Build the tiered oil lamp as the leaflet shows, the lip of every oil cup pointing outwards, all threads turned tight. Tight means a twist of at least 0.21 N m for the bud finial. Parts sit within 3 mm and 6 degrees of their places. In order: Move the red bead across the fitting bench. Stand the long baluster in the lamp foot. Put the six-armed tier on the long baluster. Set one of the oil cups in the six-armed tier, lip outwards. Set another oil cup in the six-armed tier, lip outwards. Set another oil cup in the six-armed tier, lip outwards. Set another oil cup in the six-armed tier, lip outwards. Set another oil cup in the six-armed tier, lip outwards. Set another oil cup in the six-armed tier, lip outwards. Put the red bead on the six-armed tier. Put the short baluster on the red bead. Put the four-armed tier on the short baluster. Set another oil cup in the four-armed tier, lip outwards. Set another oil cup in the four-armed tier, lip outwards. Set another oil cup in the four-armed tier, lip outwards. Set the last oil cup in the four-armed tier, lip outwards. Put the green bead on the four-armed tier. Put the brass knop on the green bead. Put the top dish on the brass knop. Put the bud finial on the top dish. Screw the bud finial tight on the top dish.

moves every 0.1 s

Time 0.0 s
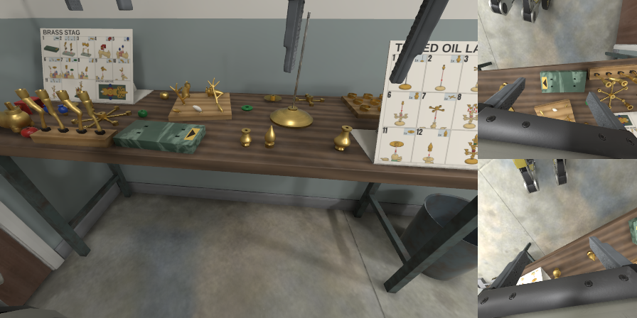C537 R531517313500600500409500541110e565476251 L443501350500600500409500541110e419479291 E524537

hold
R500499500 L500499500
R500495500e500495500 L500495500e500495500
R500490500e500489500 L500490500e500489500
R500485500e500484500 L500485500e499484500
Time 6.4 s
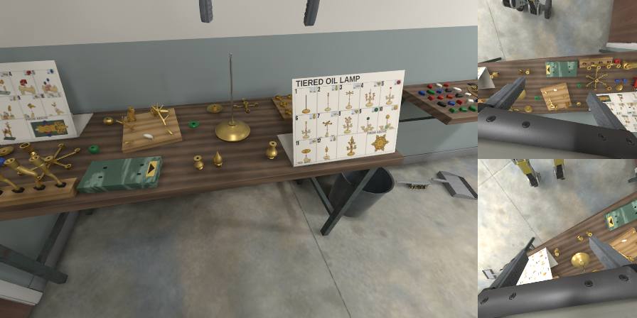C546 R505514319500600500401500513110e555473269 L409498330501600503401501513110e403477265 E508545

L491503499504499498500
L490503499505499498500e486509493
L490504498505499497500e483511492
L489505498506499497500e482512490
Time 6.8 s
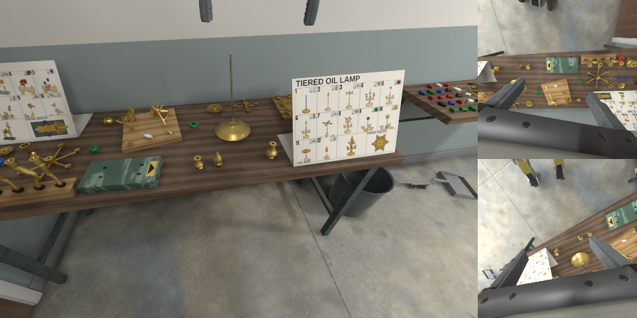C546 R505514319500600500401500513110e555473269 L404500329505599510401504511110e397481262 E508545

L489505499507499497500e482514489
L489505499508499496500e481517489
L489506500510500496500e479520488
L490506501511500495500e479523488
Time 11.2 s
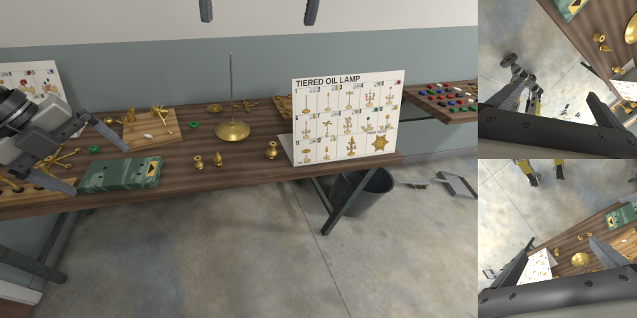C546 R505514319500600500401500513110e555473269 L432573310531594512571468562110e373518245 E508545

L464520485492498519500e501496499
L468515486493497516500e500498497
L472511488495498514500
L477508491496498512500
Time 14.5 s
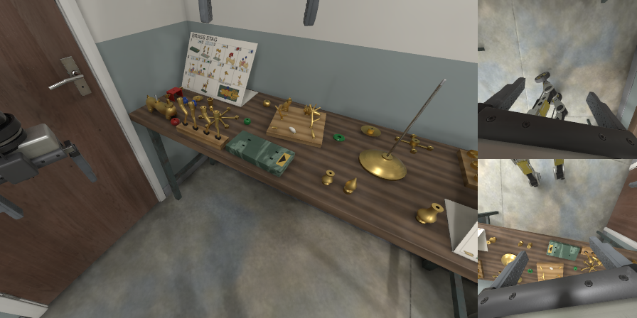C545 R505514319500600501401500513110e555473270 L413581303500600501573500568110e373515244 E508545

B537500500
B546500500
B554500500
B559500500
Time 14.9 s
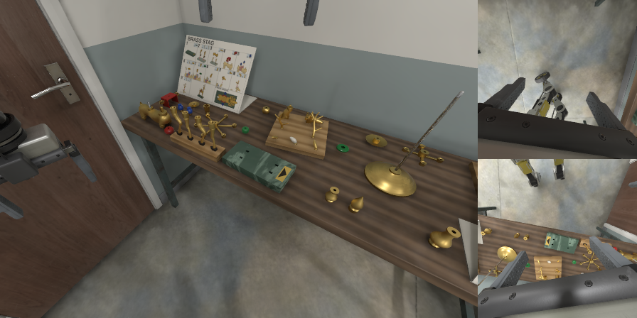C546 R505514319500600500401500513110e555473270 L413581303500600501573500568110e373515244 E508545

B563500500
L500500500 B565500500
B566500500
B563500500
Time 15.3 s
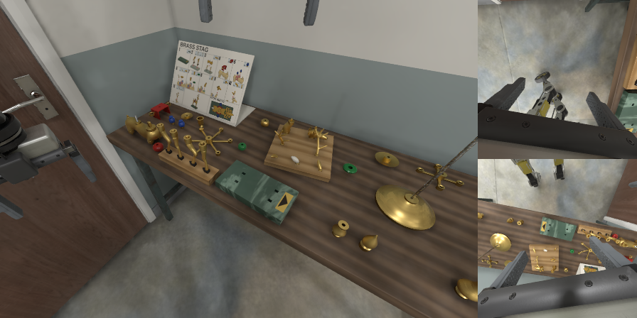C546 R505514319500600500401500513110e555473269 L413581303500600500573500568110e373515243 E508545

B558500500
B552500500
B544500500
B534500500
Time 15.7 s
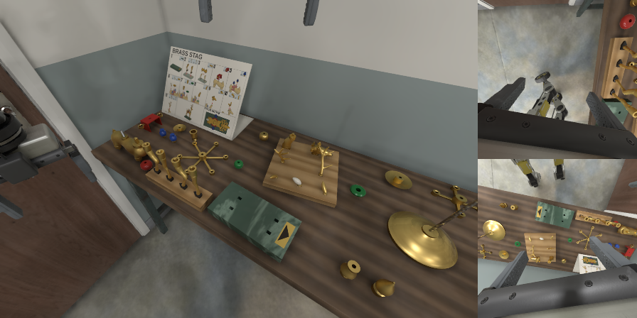C546 R505514319500600500401500513110e555473269 L413581303500600500573500568110e373515243 E508545

B524500500
B513500500
hold
hold
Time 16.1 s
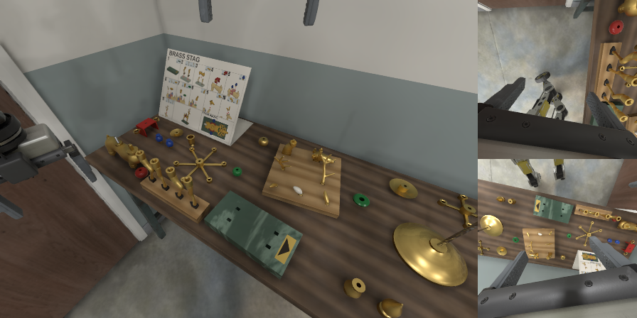C546 R505514319500600500401500513110e555473269 L413581303500600500573500568110e373515243 E508545

hold
hold
hold
hold
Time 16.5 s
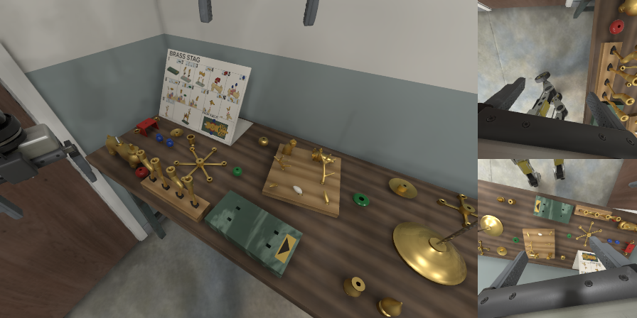C546 R505514319500600500401500513110e555473269 L413581303500600500573500568110e373515243 E508545

hold
L493510514500500500460
L486521529500500500460
L484530540500500500460
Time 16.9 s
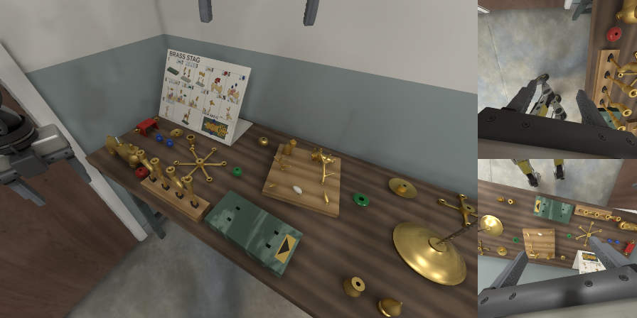C546 R505514319500600500401500513110e555473269 L409587311500600500573500568062e373521248 E508545

L485533547
L490534550
L496533552
L503532554
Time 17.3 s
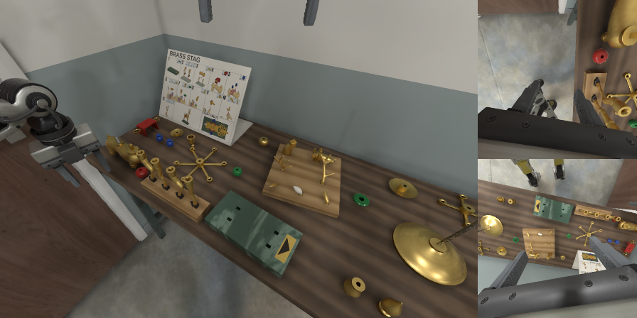C546 R505514319500600500401500513110e555473269 L406601333501600500573500568062e378551263 E508545

L509531554500499501500
L514528553
L518525551
L518519543
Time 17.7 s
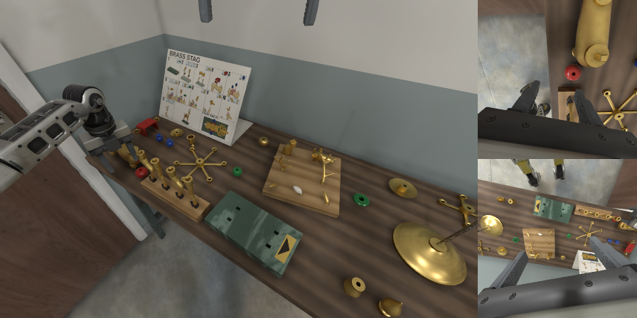C546 R505514319500600500401500513110e555473269 L412613354501600499573500569062e395563283 E508545

L514514532
L508507517
hold
hold
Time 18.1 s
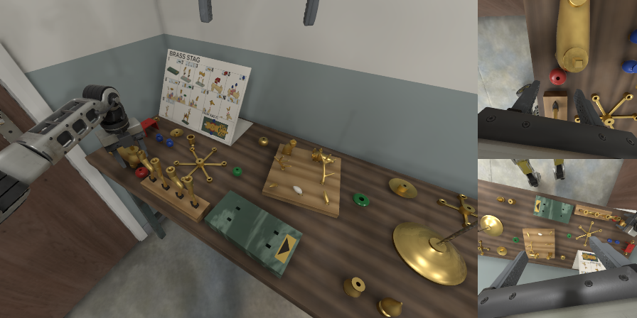C546 R505514319500600500401500513110e555473269 L415616361500600499573500569062e403564290 E508545

L499500501
hold
hold
L501512501
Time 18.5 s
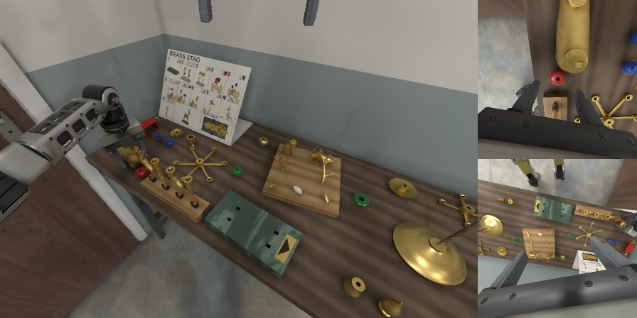C546 R505514319500600500401500513110e555473269 L415616361500600500572500569062e403564290 E508545

L501525502
L500532501
L500531500
L500526500
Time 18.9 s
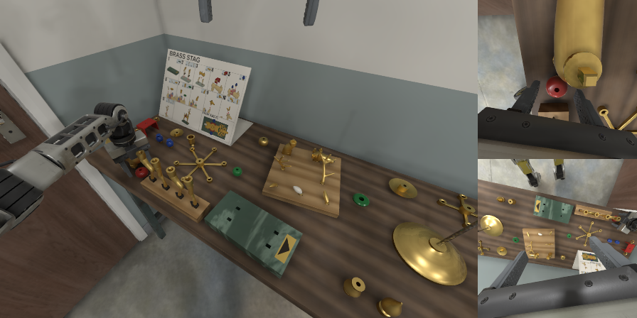C546 R505514319500600500401500513110e555473269 L415630361500600500573500569062e406567290 E508545

L501520500
L500511500
hold
hold
hold
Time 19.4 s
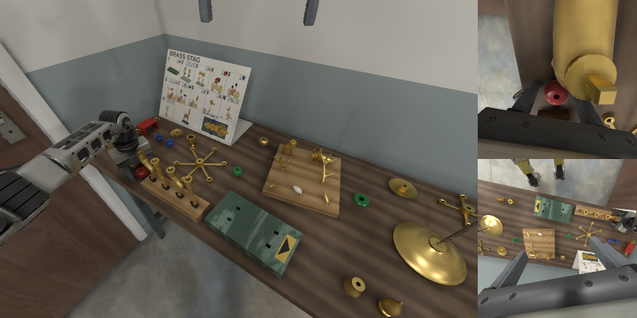C546 R505514319500600500401500513110e555473269 L415634361500600500573500569062e407569290 E508545

L500500500500500500460
L500500500500500500460
L500500500500500500460
L500500500500500500490
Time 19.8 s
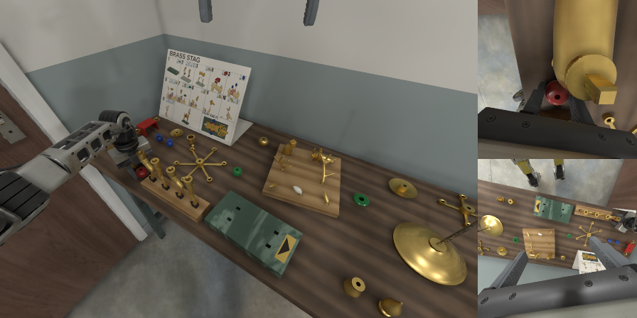C546 R505514319500600500401500513110e555473269 L415634361500600500573500569041e407569290 E508545

L500492500500500500490
L500477500500500500490
L500465501
L500460500
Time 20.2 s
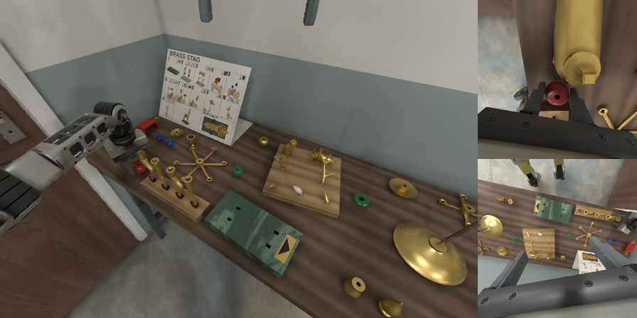C546 R505514319500600500401500513110e555473269 L415625361500600500573500569041e405566290 E508545

L497461493501503500500
L490462481502508501500
L485461470503513502500
L483457465504517503500
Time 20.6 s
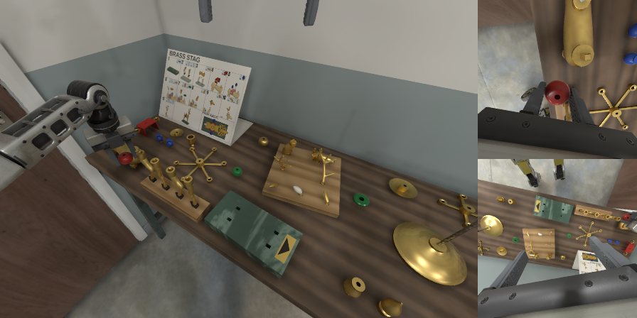C546 R505514319500600500401500513110e555473269 L411608354498600504580499560041e394561283 E508545

L487452470505521503500
L494446479506523503500
L501448490506522503500
L505457499505518502500
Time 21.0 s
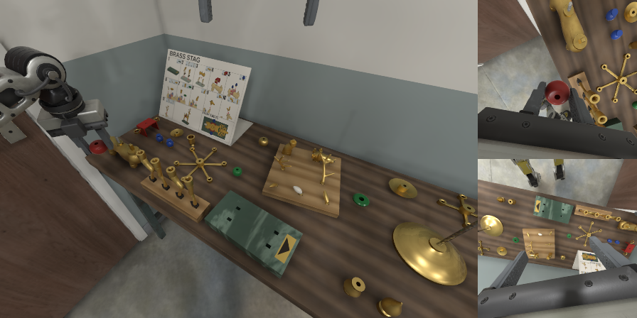C546 R505514319500600500401500513110e555473269 L408587345495599514595500532041e383551273 E508545

L506472503503512501500
L503487502
L501497500500502500500
hold
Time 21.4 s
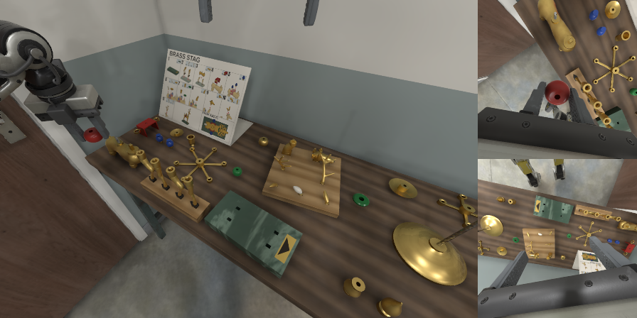C546 R505514319500600500401500513110e555473269 L410579345496599517598500521041e383549274 E508545

hold
B497500500
B489500500
B478500500
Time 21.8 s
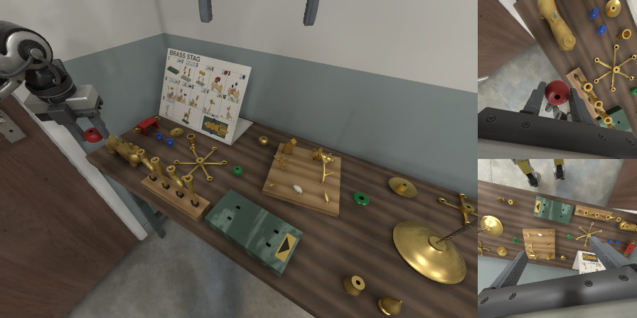C546 R505514319500600500401500513110e555473268 L410580345496599516598500521041e383549274 E508545

B467500500
B458500500
B449500500
B443500499
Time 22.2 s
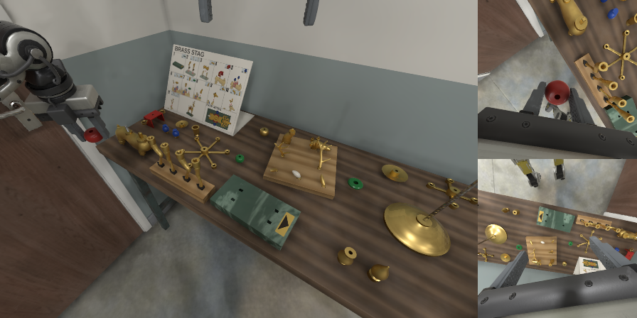C546 R505514319500600500401500513110e555473269 L410580345496599517598500521041e383549274 E508545

B438500499
B435500500
B434500500
B436500500
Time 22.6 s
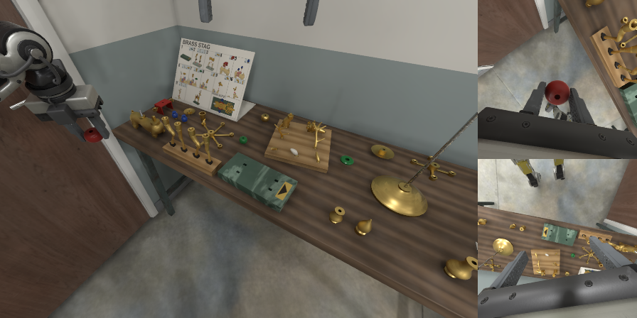C546 R505514319500600500401500513110e555473269 L410579345496599517598500521041e383549274 E508545

B440500499
B445500499
B452500500
B460500500
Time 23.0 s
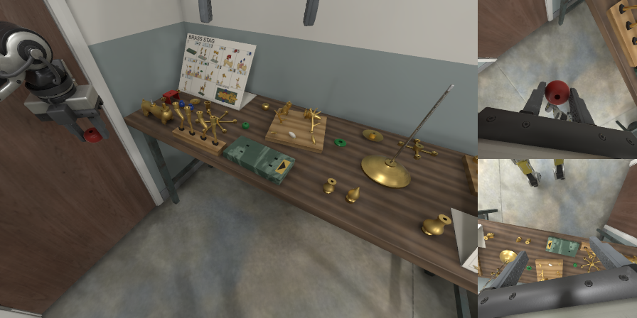C546 R505514319500600500401500513110e555473269 L410579345496598517598500521041e383549275 E508545

B470500500
B481500500
B492500500
B499500494
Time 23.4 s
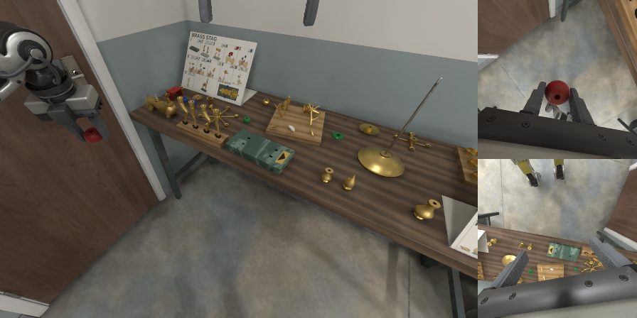C546 R505514319500600500401500513110e555473270 L410579345496598517598500521041e383549275 E508545

B501500484
B500500471
L502498500 B499500460
R501500499 B499500449
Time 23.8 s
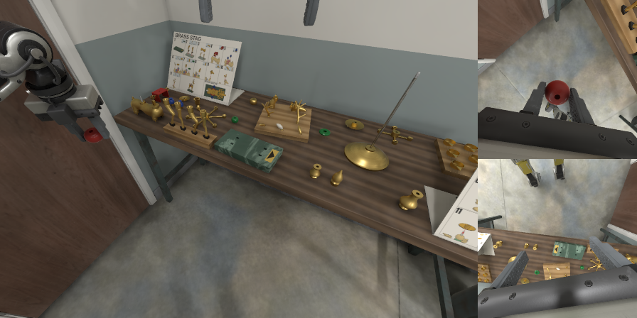C546 R505514319500600500401500513110e555473269 L410579345496599517598500521041e383549275 E508545

B500500441
B500500433
R501500500 L501499501 B500500428
B500500425
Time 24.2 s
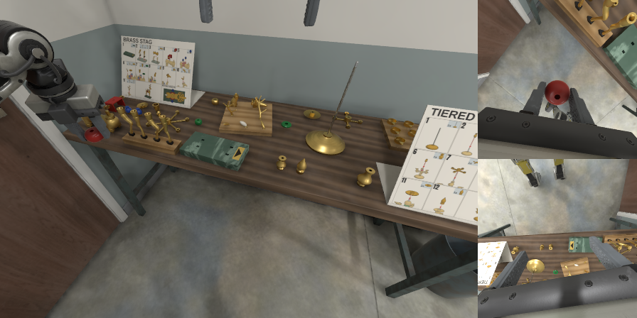C546 R505514319500600500401500513110e556473269 L410579346496599517598500521041e383549275 E508545

B500500424
B500500424
B500500427
B500500432
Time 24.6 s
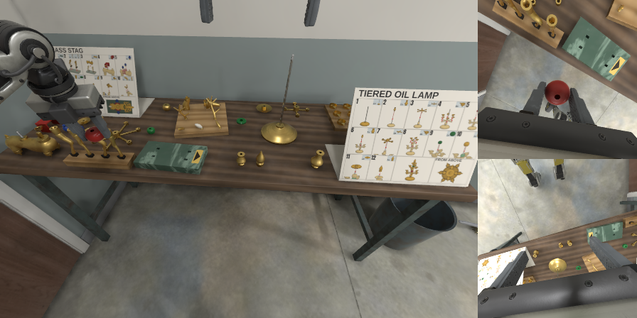C546 R505514319500600500401500513110e556473269 L410579346496599517598500521041e383550275 E508545

B500500440
B500500448
L499499499 B500500458
B500500469
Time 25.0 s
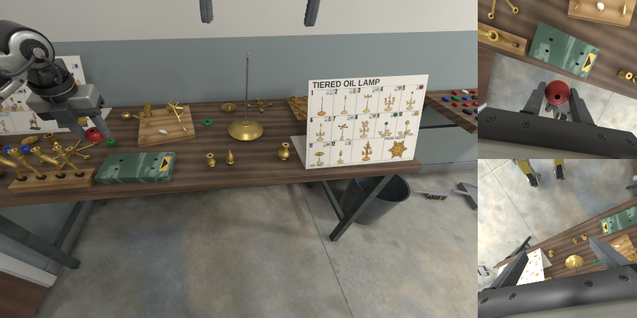C546 R505514319500600500401500513110e556473269 L410579346496599517598500521041e383549275 E508545

L499500499 B500500481
R499499500 L499500499
L499499499 B506500499
B515500501
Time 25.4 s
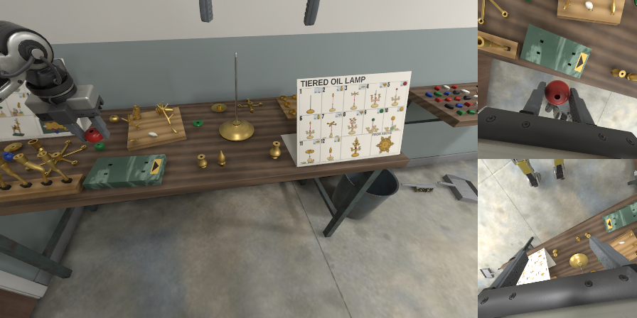C545 R505514319500600500401500513110e556473270 L410579345496598517598500521041e383549275 E508545

R500501502 B525500500
B535500500
R500501501 L500500501 B544500500
B551500500
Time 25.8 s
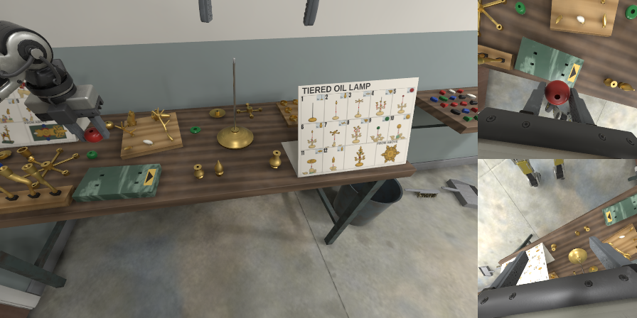C546 R505514319500600500401500513110e555473270 L410579345496598517598500521041e383549275 E508545

B557500499
B562500499
B566500500
B567500500
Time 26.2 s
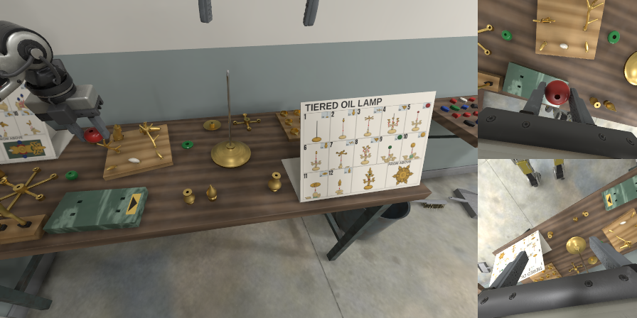C546 R505514319500600500401500513110e555473269 L410579345496599517598500521041e383549275 E508545

B567500500
B566500500
B564500500
B559500499
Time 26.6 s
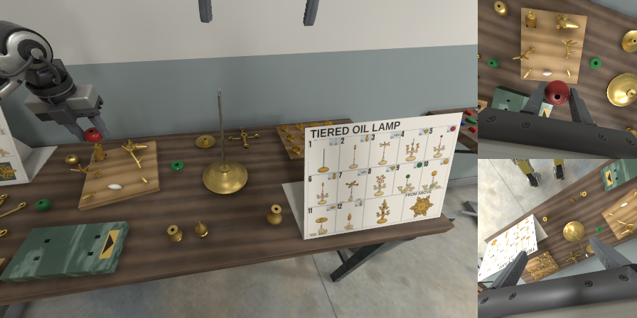C546 R505514319500600500401500513110e555473269 L410579345496599517598500521041e383549274 E508545

B553500499
B546500500
B539500500
B530500500
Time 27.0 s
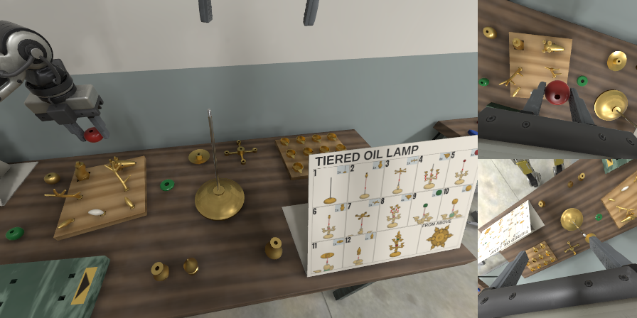C546 R505514319500600500401500513110e555473269 L410579345496599517598500521041e383549274 E508545

B520500500
B510500500
B502500504
B499500515
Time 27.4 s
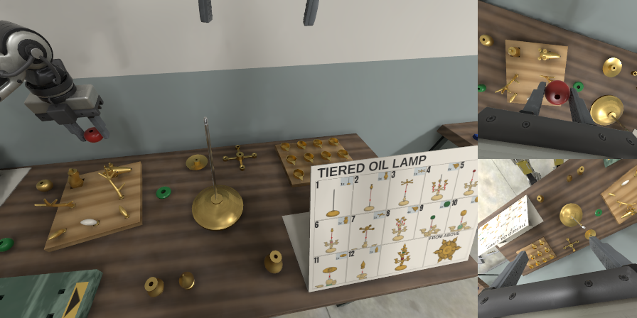C546 R505514319500600500401500513110e555473269 L410579345496599517598500521041e383549274 E508545

B500500530
R499500500 L499500499 B501500544
L498500499 B501500556
B500500564
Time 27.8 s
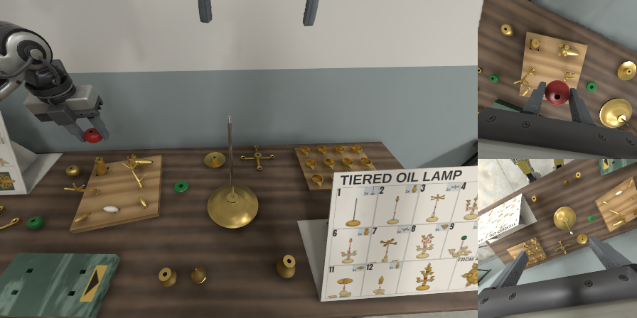C546 R505514319500600500401500513110e555473269 L409579345496599517598500521041e383549274 E508545

R499499499 B500500569
L500499500500499500500 B500500571
B500500570
B500500565
